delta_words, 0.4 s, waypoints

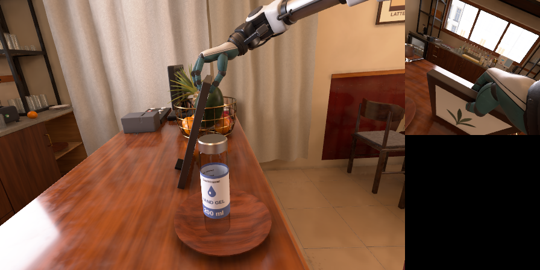R 6 70 616, -29 94 -21, -96 -29 1, 14, tips 16 33 124, 20 62 125, 4 62 125, -13 61 121. Camera 325, -2 32 95, 100 7 0

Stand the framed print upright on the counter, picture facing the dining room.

R left 65 up 8 away 1 tipright 14 close 14t503530487i500483494m501492497r500497499
